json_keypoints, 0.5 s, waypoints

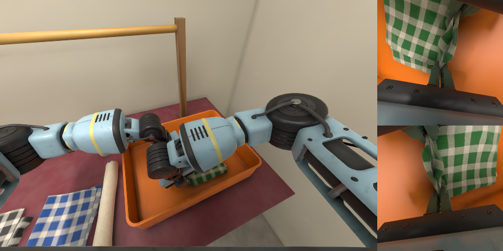R 395 11 830, 18 -28 -94, 38 -86 33, 4. L 492 50 833, 9 -34 -94, -37 86 -35, 5. Base. Head 0 45. Camera 196 0 1312, 71 0 -70, 0 -100 0
{"right": {"points": [373.5, 44.9, 942.8, 390.6, 21.1, 825.8, 399.8, 0.5, 833.8]}, "left": {"points": [481.2, 90.4, 945.4, 487.2, 60.4, 828.8, 496.5, 39.0, 837.4]}, "base": [0.0, 0.0, 0.000], "head": [0.001, 0.782]}

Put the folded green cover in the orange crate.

{"right": {"points": [371.1, 50.4, 940.1, 384.0, 35.3, 819.7, 400.8, -2.6, 834.3]}, "left": {"points": [478.9, 97.0, 941.6, 481.1, 75.5, 821.6, 497.6, 37.7, 836.7]}, "base": [0.0, -0.6, -0.001]}
